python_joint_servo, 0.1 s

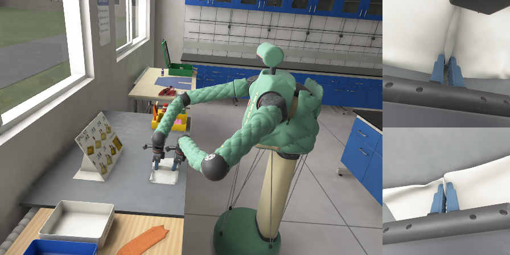R joints 74 9 -97 86 71 -79 -101, 727 191 15, 5 0 -100, 3 -100 0, 4. L joints 69 52 -98 124 48 -75 82, 618 187 17, 27 1 -96, 2 -100 0, 10. Torso joints 755. Base. Camera 544 1641 978, -1 -91 -42, -100 -2 8
right.servo_j([1.290, 0.151, -1.700, 1.503, 1.246, -1.372, -1.764])
right.gripper.move(0.004)
left.servo_j([1.199, 0.904, -1.718, 2.170, 0.837, -1.303, 1.426])
left.gripper.move(0.010)
torso.move(0.755)
base.move(0.000, 0.000, 0.000)

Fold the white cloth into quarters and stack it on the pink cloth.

right.servo_j([1.289, 0.150, -1.700, 1.501, 1.245, -1.373, -1.757])
right.gripper.move(0.000)
left.servo_j([1.197, 0.905, -1.718, 2.169, 0.834, -1.298, 1.426])
left.gripper.move(0.006)
